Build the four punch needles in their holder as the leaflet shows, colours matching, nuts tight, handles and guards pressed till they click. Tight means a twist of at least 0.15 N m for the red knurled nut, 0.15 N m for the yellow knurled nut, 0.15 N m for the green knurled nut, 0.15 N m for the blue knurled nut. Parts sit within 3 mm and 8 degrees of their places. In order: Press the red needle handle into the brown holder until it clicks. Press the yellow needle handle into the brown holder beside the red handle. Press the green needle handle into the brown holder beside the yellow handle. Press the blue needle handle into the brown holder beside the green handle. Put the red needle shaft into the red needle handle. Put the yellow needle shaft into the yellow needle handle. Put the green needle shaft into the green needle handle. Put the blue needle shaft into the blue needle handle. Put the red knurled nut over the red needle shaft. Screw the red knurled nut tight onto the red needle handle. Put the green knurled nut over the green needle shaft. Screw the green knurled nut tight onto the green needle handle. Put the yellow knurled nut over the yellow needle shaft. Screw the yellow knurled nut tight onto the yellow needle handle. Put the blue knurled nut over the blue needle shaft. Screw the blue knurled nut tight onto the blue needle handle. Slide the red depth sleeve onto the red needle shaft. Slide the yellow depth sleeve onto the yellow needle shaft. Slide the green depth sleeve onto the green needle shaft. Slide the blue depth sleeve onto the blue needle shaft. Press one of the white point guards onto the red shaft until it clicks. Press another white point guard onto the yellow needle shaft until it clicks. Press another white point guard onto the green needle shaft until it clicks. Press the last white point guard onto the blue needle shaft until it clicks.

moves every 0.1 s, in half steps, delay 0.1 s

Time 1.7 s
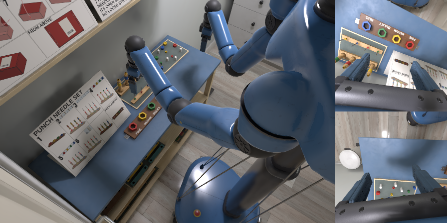C556 R561736518500600500461500408094e584702446 L474722434500600500461500408094e517680369

hold
B501500505
B502500518
B504499534
B505498548
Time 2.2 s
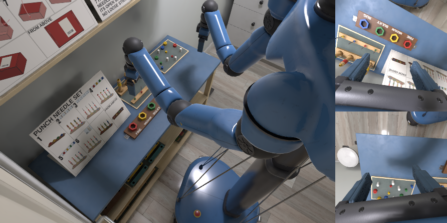C556 R555736518500600500465500406094e582702446 L471721430500600500465500406094e516680367

B507499558
B508499564
B508499565
B507499561
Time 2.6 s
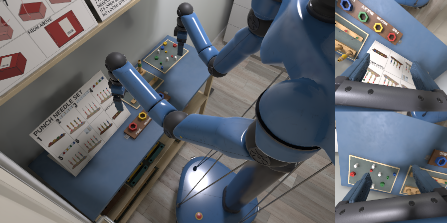C556 R523736510500600500482500402094e564702444 L456722408500600500482500402094e513680356

B506499552
B504499539
B502499523
L504498503
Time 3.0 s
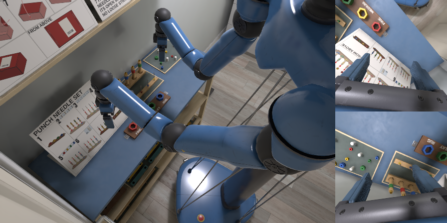C556 R500736499500600500497500400094e548702440 L448722389500600500497500400094e511680344

hold
hold
hold
hold
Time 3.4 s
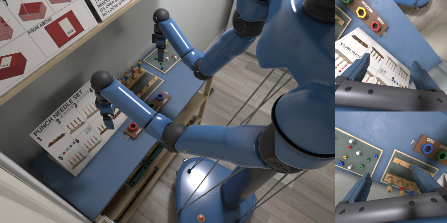C556 R499736499500600500497500400094e547702440 L448722389500600500497500400094e512680344

hold
R476508497500498500500 L495506475
R452518495500496500500 L491512448
R432526492500494500500 L488516426
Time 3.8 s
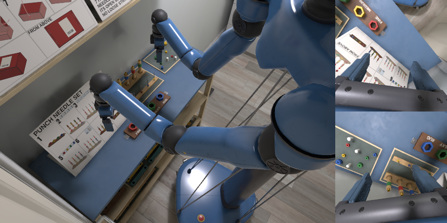C556 R495738499500600500498500400094e546701440 L447723385500600500497500400094e512681342

R419532490500492500460 L484520413
R415534490500490500460 L483522407
R415534490502490502460 L485522405
R415534490502492502500 L487522407
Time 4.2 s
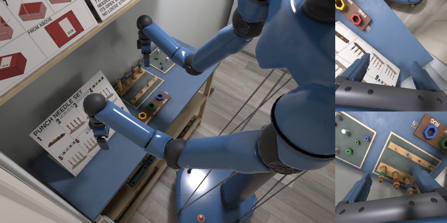C556 R478745497501600500505500400093e537697443 L444727366500600500497500400094e513687333

R418534492500492502460 L485522409
R432526494500494502472 L485520409
R450518495500496502500 L484520413
R474508496 L486518427
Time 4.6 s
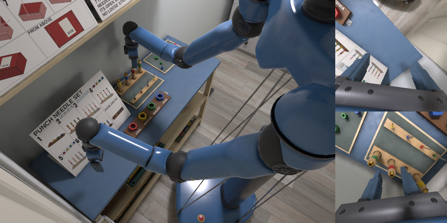C556 R461752496500600500510500400044e525690447 L440732345500600500497500400094e514691323

R492500499502498500500 L491514446
L498506471
R502500500
hold
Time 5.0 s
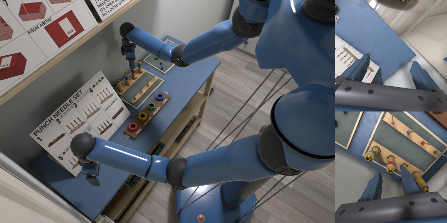C556 R459753495500600500511500401044e523688447 L438735335500600500497500400094e515692318

hold
R500520502
R500540502
R502552502
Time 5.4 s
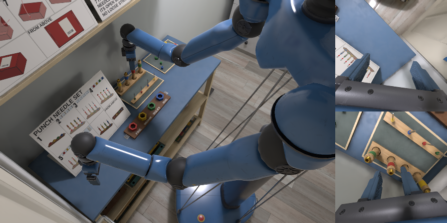C556 R459756495500600500511500401044e523688448 L438734336500600500497500400094e515692318

R502554502
R500544502
R500532500
R500516500
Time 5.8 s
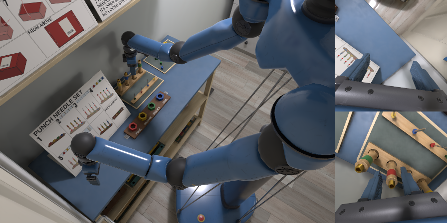C556 R459767496501600500511500401044e520686449 L438734336500600500497500400094e515692318

hold
hold
R502498498500500502460
R500500500500500502460
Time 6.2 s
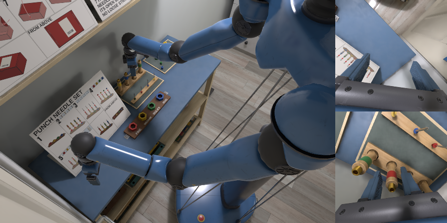C556 R459768496500600500511500401044e520685450 L438734336500600500497500400094e515692318

R500500500500500500460
hold
R500500500500500500466
hold
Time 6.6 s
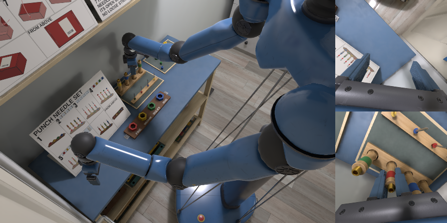C556 R459768496500600500511500401021e520686450 L438734336500600500497500400094e515692318

hold
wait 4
R500474500
R503450496
R512440473
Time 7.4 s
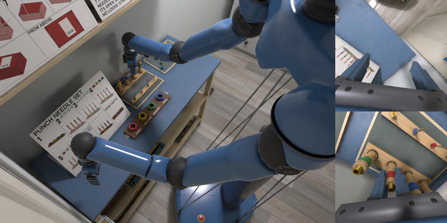C556 R459766496500600500511500401021e521686449 L438734336500600500497500400094e515692318

R519440448
R520444428
R518450416
R515460409
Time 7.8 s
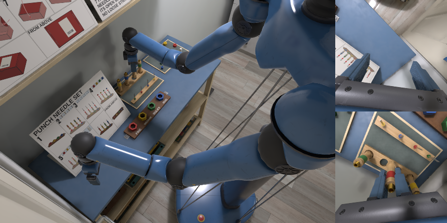C556 R462753486499600501511501401021e529695441 L438734336500600500497500400094e515692318

R511468407
R508476402
R506484400
R504494400
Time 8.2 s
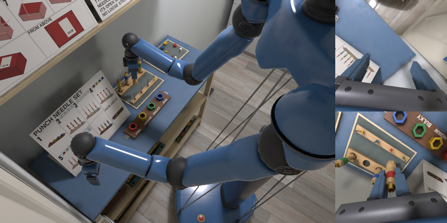C556 R464745466499600501511501401021e535700430 L438734336500600500497500400094e515692318

R502502399
R500512399
R500522401
R499530405
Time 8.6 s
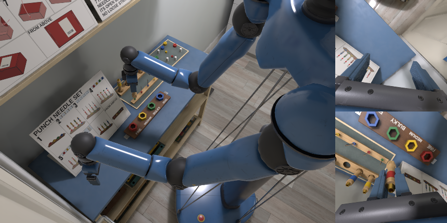C556 R465746443500600501511501401021e540703422 L438734336500600500497500400094e515692318

R497536409
R497542411
R498542415
R498536429
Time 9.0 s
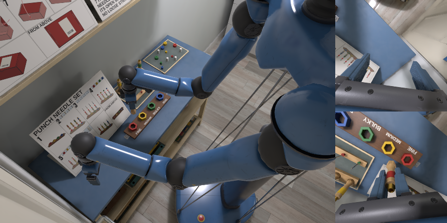C556 R464754423500600501511501401021e543704416 L438734336500600500497500400094e515692318

R497526449
R498514473
hold
R500500500
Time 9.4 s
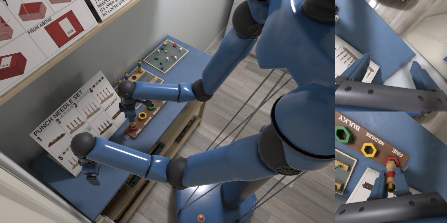C556 R463760411500600500511501401021e543705413 L438734335500600500497500400094e515692318

hold
hold
R502508498
R501516496
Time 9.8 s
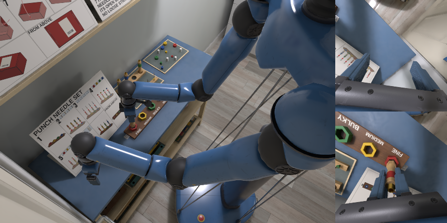C556 R463760411500600500511500401021e543705413 L438734336500600500497500400094e515692318

R500522498
R500524500
R502526500
R502520500
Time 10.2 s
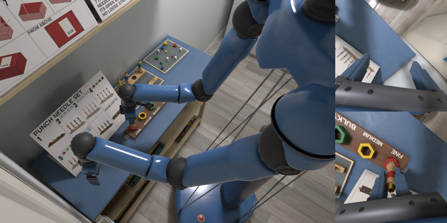C556 R463765410500600500511500401021e543705413 L438734336500600500497500400094e515692318

R500516500
R502520500
R502520500
hold
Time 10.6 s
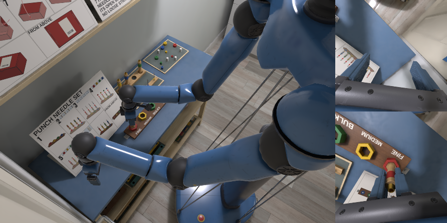C556 R463767410499600500511500401021e543704413 L439734335500600500497500400094e515692318

R502512500
R502506500
R502498500
R502492500
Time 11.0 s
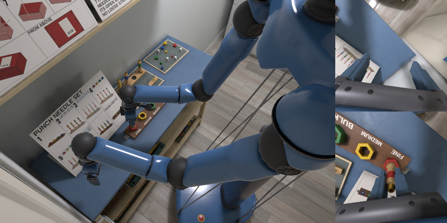C556 R463767410499600500511500401021e543705413 L439734336500600500497500400094e515692318

hold
hold
hold
R502492498500500500523
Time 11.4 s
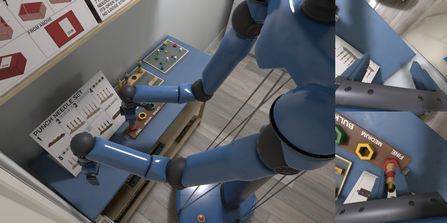C556 R463767410499600500511500401021e544705413 L438735336500600500497500400094e514692318

hold
hold
R502494500
hold
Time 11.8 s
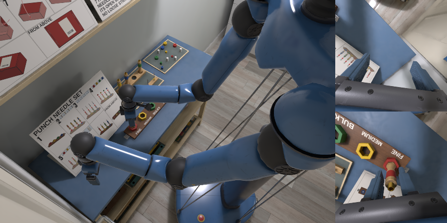C556 R463766410499600500511500401043e543705413 L438734336500600500497500400094e515692318

hold
hold
hold
hold
